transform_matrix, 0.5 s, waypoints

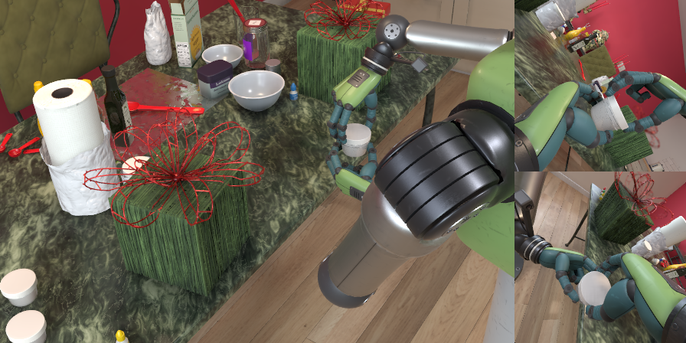R 563 -128 134, 1 2 -100, 4 100 2, 60, tips 15 8 124, 24 84 125, 6 83 125, -10 42 56, -22 42 51. L 559 -125 96, 69 -68 26, -70 -71 0, 48, tips 15 -15 124, 24 -79 125, 7 -77 125, -10 -42 56, -22 -42 51. Camera -319 687 932, 68 -43 -60, -57 -82 -6
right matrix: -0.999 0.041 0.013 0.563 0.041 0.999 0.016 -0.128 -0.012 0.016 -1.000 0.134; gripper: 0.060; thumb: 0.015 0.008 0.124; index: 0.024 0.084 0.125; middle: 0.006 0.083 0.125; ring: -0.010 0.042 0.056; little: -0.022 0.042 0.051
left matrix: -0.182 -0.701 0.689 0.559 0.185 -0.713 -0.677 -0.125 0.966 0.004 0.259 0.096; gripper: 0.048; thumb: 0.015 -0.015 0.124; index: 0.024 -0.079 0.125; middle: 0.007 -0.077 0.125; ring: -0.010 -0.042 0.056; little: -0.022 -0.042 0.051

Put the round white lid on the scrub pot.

right matrix: -0.948 -0.318 0.016 0.563 -0.317 0.948 0.015 -0.127 -0.020 0.009 -1.000 0.133; gripper: 0.045; thumb: 0.016 0.031 0.121; index: 0.023 0.072 0.124; middle: 0.006 0.071 0.123; little: -0.021 0.041 0.052
left gripper: 0.033; thumb: 0.017 -0.037 0.120; index: 0.023 -0.068 0.124; middle: 0.006 -0.065 0.123; little: -0.021 -0.041 0.052
